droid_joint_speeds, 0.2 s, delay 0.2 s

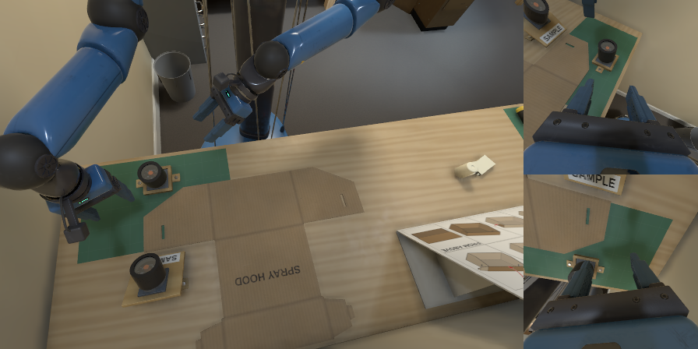R joints -2 22 78 0 -101 137, 570 -200 122, 0 0 -100, 70 -71 0, 68. L joints -41 -25 115 13 -38 163, 339 -51 129, 50 -62 -60, -78 -63 0, 59. Torso joints 831. Base. Camera 645 125 649, -37 -2 -93, -18 98 5

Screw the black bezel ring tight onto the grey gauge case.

done
